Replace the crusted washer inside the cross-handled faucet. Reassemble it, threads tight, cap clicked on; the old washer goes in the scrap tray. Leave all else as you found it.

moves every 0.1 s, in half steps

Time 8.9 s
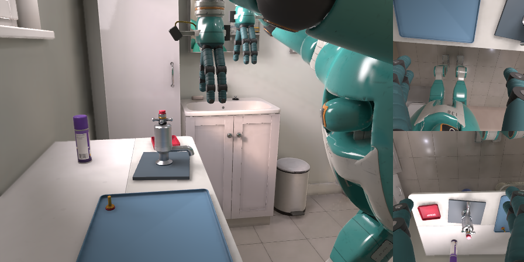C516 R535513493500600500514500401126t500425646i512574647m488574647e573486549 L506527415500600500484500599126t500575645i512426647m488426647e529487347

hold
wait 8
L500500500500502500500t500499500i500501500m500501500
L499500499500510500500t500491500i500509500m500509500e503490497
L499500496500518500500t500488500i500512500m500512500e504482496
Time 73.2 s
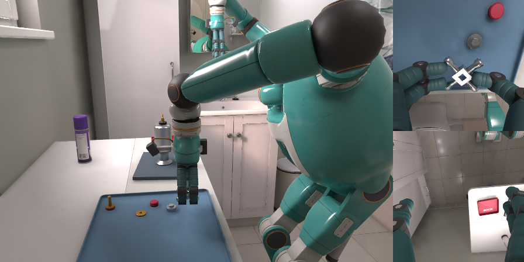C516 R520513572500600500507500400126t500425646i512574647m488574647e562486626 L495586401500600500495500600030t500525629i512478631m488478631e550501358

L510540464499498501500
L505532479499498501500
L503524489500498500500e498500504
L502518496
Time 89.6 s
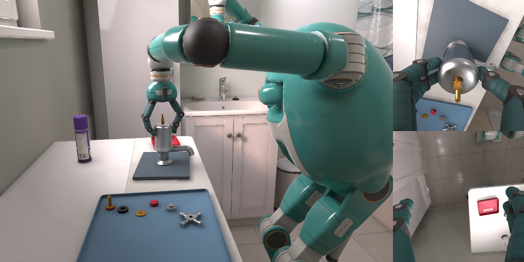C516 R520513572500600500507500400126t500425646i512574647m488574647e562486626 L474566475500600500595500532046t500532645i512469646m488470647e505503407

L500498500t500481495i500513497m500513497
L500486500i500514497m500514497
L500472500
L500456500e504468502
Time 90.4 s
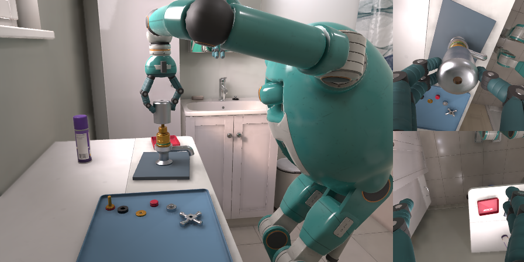C516 R520513572500600500507500400126t500425646i512574647m488574647e563486626 L474546475500600501595500533044t500531645i512469646m488470647e506493408

L501438499
L505448487
L510460475
L518472454
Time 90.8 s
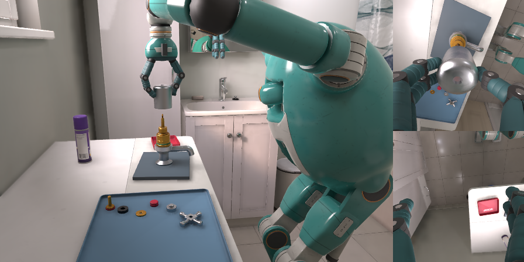C516 R520513572500600500507500400126t500425646i512574647m488574647e563486626 L476536471500600501595500532044t500531645i512469646m488470647e508487406

L524482435
L529494419
L534506410
L536518408e554508416
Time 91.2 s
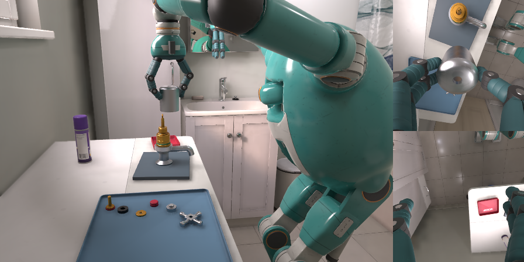C516 R520513572500600500507500400126t500425646i512574647m488574647e563486626 L482535456500600501595500533044t500531645i512469646m488470647e516488390

L537528410e559506422
L535540414
L532550417
L529560422
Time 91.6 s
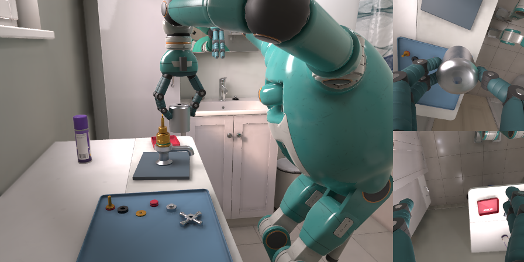C516 R520513572500600500507500400126t500425646i512574647m488574647e562486626 L490545434500600501595500533044t500531645i512469646m488470647e530491373

L528566429
L524576437
L521582446
L516584458e532520476
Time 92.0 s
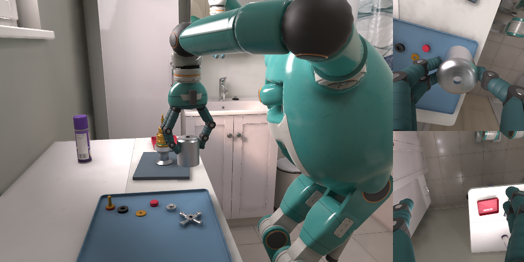C516 R520513572500600500507500400126t500425646i512574647m488574647e562486626 L495562421500600500595499533044t500531645i512469646m488470647e541497363

L511582471e518516487
L505572482
L503560489
L503544494
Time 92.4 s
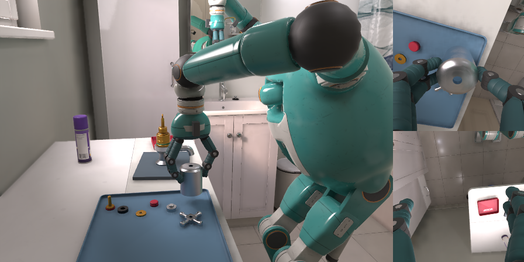C516 R520513572500600500507500400126t500425646i512574647m488574647e563486626 L497577417501600500595499532044t500531645i512469646m488470647e543501361

L501530499
L500522500
L499518499
hold
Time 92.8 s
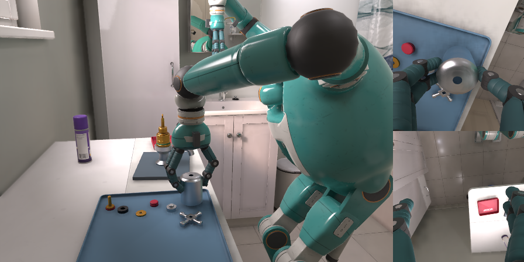C516 R520513572500600500507500400126t500425646i512574647m488574647e562486626 L497582417500600500595500532044t500531645i512469646m488470647e543504361

L500502500
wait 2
L501502501
L500506500
L500506500
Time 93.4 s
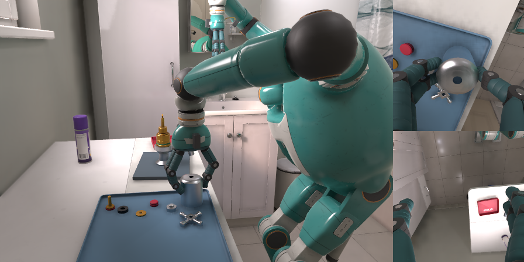C516 R520513572500600500507500400126t500425646i512574647m488574647e562486626 L497583417500600500595500532044t500531645i512469646m488470647e543504361

hold
Lt500491498i500507499m500507499
Lt500499500i500501500m500501500
Lt500501500i500499500m500499500
Lt500502500i500497500m500497500
Lt500503500i500496500m500496500
Lt500508500i500492500m500491500
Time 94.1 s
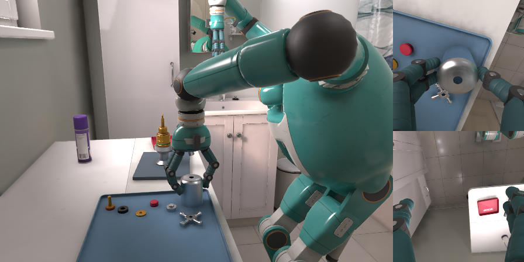C516 R520513572500600500507500400126t500425646i512574647m488574647e562486626 L497583417500600500595500532050t500534645i512467646m488468647e543504361

Lt500508500
hold
Li500498500
hold
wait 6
